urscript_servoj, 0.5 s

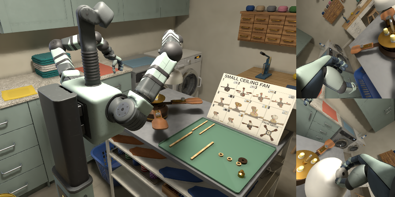R joints 135 5 59 64 44 -37 -55, 587 20 325, 0 -1 -100, 72 69 -1, 25, tips 13 18 104, 20 54 105, 6 56 105, -8 36 48. L joints 170 62 44 123 79 -9 -28, 426 331 282, 0 0 -100, -99 -17 0, 48, tips 13 -9 104, 17 -70 106, 4 -70 105, -10 -71 103. Torso joints 726. Base. Camera -389 -785 712, 63 65 -42, 71 -70 -1
servoj([2.3480, 0.0922, 1.0299, 1.1137, 0.7662, -0.6465, -0.9576]) # right
rq_move(177) # right
set_thumb([0.013, 0.018, 0.104]) # right
set_index([0.020, 0.054, 0.105]) # right
set_middle([0.006, 0.056, 0.105]) # right
set_ring([-0.008, 0.036, 0.048]) # right
servoj([2.9690, 1.0795, 0.7614, 2.1476, 1.3743, -0.1525, -0.4920]) # left
rq_move(103) # left
set_thumb([0.013, -0.009, 0.104]) # left
set_index([0.017, -0.070, 0.106]) # left
set_middle([0.004, -0.070, 0.105]) # left
set_ring([-0.010, -0.071, 0.103]) # left
set_torso([0.726])
set_base([0.000, 0.000, 0.0000])

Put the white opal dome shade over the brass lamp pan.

servoj([2.3788, 0.0483, 1.0928, 1.2006, 0.7820, -0.5727, -0.8579]) # right
rq_move(224) # right
set_thumb([0.014, 0.040, 0.098]) # right
set_index([0.019, 0.045, 0.102]) # right
set_middle([0.005, 0.046, 0.102]) # right
set_ring([-0.008, 0.035, 0.048]) # right
servoj([2.9702, 1.0811, 0.7610, 2.1480, 1.3750, -0.1523, -0.4928]) # left
set_index([0.018, -0.070, 0.105]) # left
set_middle([0.003, -0.070, 0.106]) # left
